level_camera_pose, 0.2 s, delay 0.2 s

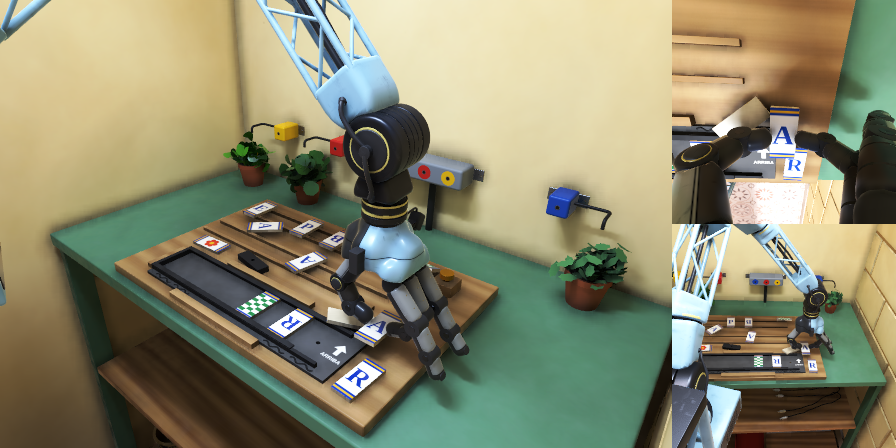R 66 455 577, 1 100 -1, 76 -1 -65, 27, tips 0 -27 158, 30 113 167, 0 23 160, -30 111 167. Camera 1330, 0 45 89, 100 -1 0
R517614394501600499576499435027t500500500i500500500m500500500r500500500

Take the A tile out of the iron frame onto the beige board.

R533616399503600498576496436012t500503499i500504497m500497499r500501500
